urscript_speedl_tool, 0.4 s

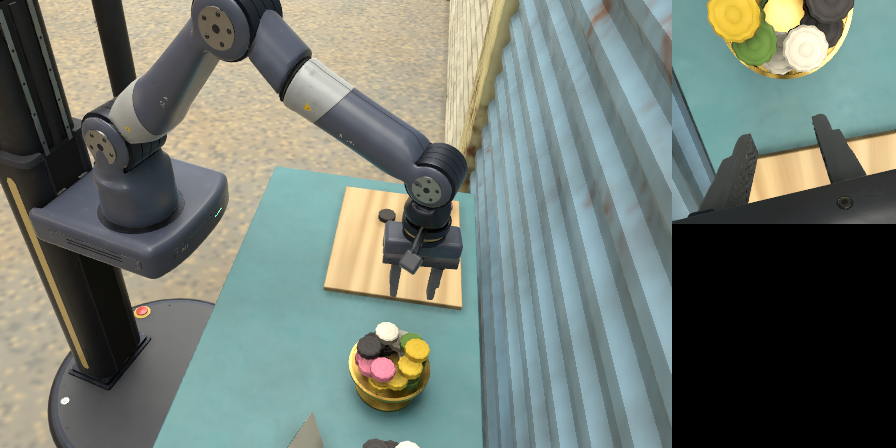R 157 656 606, 0 100 0, -100 0 7, 47. Base. Camera 792, 3 65 75, 100 -5 0

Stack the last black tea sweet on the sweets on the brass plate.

speedl(in_tool([-0.217, 0.017, 0.054, -0.02, 0.00, -0.25]), a=5)
rq_move(145)
set_base([0.000, 0.000, 0.000])
